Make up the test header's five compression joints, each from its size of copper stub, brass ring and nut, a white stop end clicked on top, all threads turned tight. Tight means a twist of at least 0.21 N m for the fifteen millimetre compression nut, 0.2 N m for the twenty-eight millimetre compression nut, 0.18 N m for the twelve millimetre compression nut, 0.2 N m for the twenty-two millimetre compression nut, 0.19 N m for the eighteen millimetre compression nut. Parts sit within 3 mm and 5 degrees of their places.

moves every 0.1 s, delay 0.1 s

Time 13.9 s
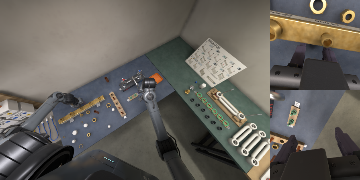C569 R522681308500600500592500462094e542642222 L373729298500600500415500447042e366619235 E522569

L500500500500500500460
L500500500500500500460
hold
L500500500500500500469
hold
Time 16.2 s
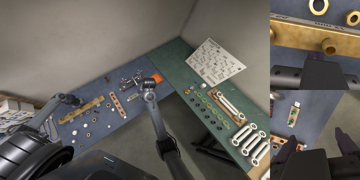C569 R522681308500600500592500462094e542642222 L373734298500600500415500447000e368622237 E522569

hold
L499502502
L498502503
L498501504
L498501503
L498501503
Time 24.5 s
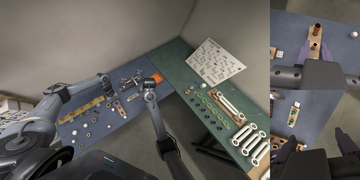C569 R522681308500600500592500462094e542642222 L464711291538571440415500447026e398619288 E522569

L500503500
L499507500e504499502
L499511500e506498504
L500512501e507501504
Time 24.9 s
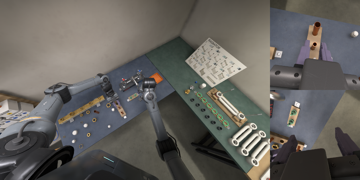C569 R522681308500600500592500462094e542642222 L463713291538571440415500447026e399619289 E522569

L500511500e507503501
L499508500
L499505500
hold
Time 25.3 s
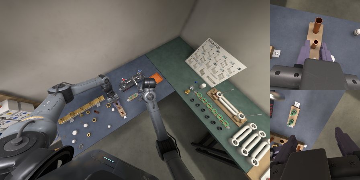C569 R522681308500600500592500462094e542642222 L463718291538571440415500447026e402620290 E522569

hold
L500500500500500500474
hold
hold
hold
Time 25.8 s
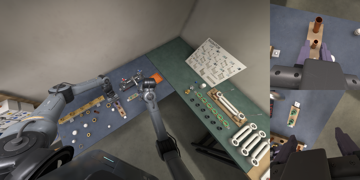C569 R522681308500600500592500462094e542642222 L463718291538571440415500447021e402620290 E522569

hold
hold
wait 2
L500488501
L500475500e482484504
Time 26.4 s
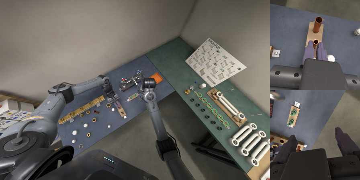C569 R522681308500600500592500462094e542642222 L463717291538571440415500447011e402620290 E522569

L499463501e476477505
L499455500e474473505
L497458498500500500500e475475502
L493467496501500501500
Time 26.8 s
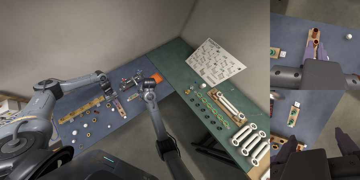C569 R522681308500600500592500462094e542642222 L463700291537571441415500447011e393611291 E522569

L489482494503500502500
L485495493505500503500
L480501491507500504500
L475502489508500505500
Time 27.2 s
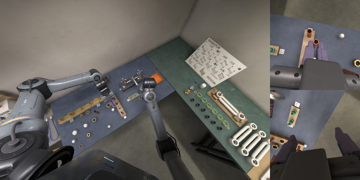C569 R522681308500600500592500462094e542642222 L457694288535576445415500447011e383604289 E522569

L470502487509500506500
L467502485510500507500
L464502484512500508500
L461502483513500508500
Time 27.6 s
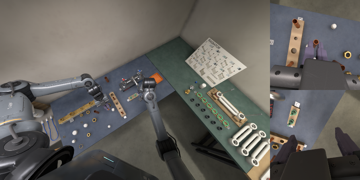C569 R522681308500600500592500462094e542642222 L444694282527587458415500447011e372597282 E522569

L458501481514500508500
L457501481514500509500
L455501480514500510500
L454501480515500510500
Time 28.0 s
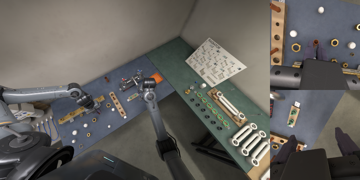C569 R522681308500600500592500462094e542642222 L425695274514596477415500447011e361584273 E522569

L453501479516500510500
L452501479516500510500
L453501480516500509500
L454500481515500509500
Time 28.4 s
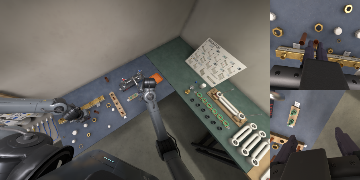C569 R522681308500600500592500462094e542642222 L404696265499600501415500447011e354569264 E522569

L457499482515500509500
L460499484514500508500
L461499484514500508500
L461499484514500508500
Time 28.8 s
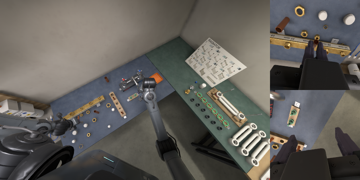C569 R522681308500600500592500462094e542642222 L385695257486597522415500447011e353563261 E522569

L460499484514500509500
L461499484514500509500
L463499484514500508500
L465500485513500507500
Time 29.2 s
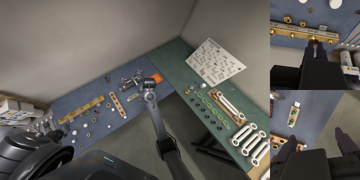C569 R522681308500600500592500462094e542642222 L368694250474588540415499447011e353574259 E522569

L473501488511500506500e501532482
L485502492508500503500e498518480
L492501495505500502500e496506479
L492500498504500502500e494498480
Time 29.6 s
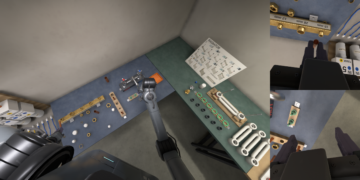C569 R522681308500600500592500462094e542642222 L357694245468580551415500447011e353587252 E522569

L492500497503500502500e495498481
L492500496503500502500e496499482
L490501496504500502500e497500481
L486506494504500503500e499506478
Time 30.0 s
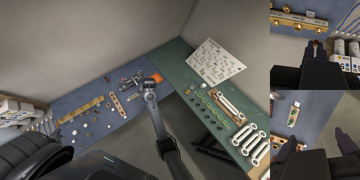C569 R522681308500600500592500462094e542642222 L353694243465576555415500447011e351586244 E522569

L485516493505500503500e501514475
L489529494504500502500
L494540496
L498547499
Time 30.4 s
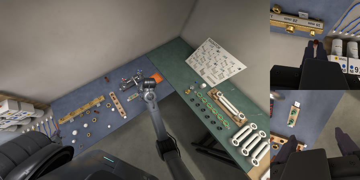C569 R522681308500600500592500462094e542642222 L348703241463571560415500447011e351592233 E522569

L500549500
L501547499
L501540499
L500529500
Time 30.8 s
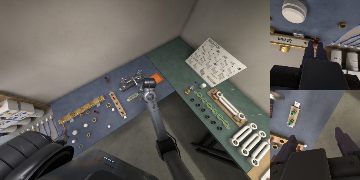C569 R522681308500600500592500462094e542642222 L347724241463571560415500447011e357605224 E522569

L500518500
L500508500500500501500
hold
hold
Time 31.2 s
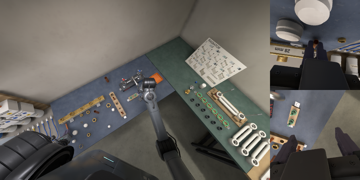C569 R522681308500600500592500462094e542642222 L348731241462571560415500447011e361612220 E522569

hold
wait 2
L500501500
L500502500
L500503501
